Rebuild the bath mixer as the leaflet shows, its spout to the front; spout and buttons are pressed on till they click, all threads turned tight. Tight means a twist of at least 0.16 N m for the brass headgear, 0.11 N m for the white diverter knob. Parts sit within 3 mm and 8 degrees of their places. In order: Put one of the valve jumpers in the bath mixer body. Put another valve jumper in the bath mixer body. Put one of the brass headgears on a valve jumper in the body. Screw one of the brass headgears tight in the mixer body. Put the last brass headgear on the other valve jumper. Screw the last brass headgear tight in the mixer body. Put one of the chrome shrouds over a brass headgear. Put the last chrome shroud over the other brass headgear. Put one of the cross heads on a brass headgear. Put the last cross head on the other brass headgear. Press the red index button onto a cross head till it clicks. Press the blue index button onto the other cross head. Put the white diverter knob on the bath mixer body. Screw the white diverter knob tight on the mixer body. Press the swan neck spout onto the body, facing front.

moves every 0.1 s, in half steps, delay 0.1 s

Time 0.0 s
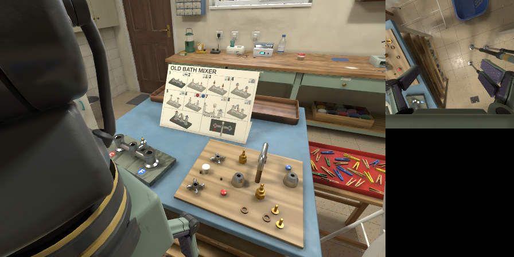C533 R488560263509599496433504426120e427530329

hold
R502500501500498500500
R503500503501494498500
R511498512501480492500
R522494524504458482500
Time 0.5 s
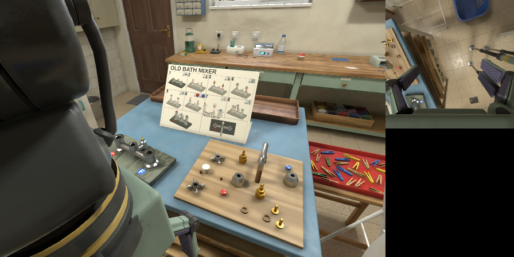C533 R489560263511599497436505424120e427530329

R535490541505444470500e456488498
R549486556505440458500e463510509
R557484563504444449500e458518514
R562482569502446444500e461528517
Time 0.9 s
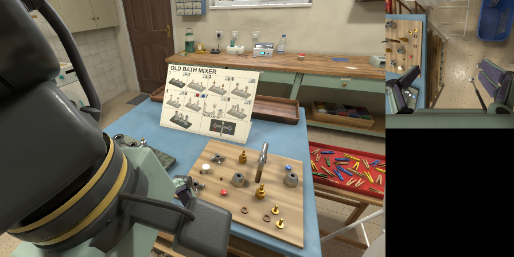C533 R498557273534594509474519405120e419529329

R559482565498448442500e472542520
R557482565492450441500e469542519
R546486553488456448500e468530513
R534488538483464456500
